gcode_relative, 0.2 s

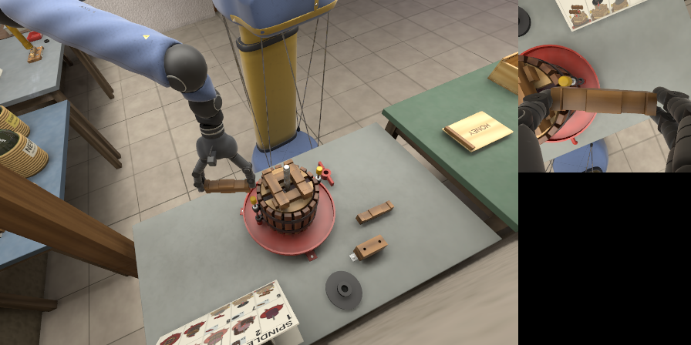R 571 -551 1019, 23 -14 -96, -52 -86 0, 134, tips 0 -80 178, 15 77 178, -15 77 179. Base. Camera 993 -583 1631, -54 18 -82, 47 87 -11

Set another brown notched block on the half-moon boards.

G91 G1 X2.2 Y47.8 Z13.4 A-0.3 B0.1 C7.6 S119.6
